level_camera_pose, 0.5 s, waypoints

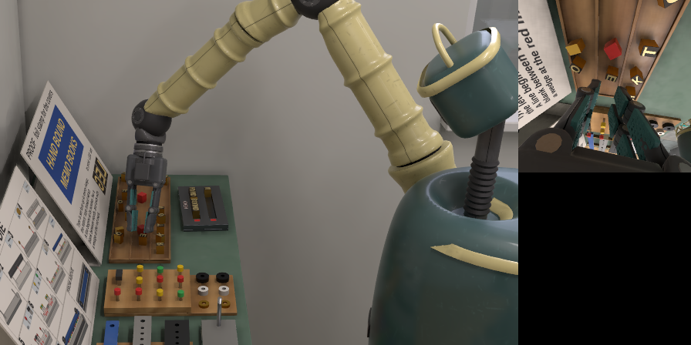R -206 929 1640, -5 88 -47, 100 0 -10, 24. Base. Camera 997, 2 43 90, 100 -5 0
R449732660495588453600500490024 B500500500

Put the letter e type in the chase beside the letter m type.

R449736660
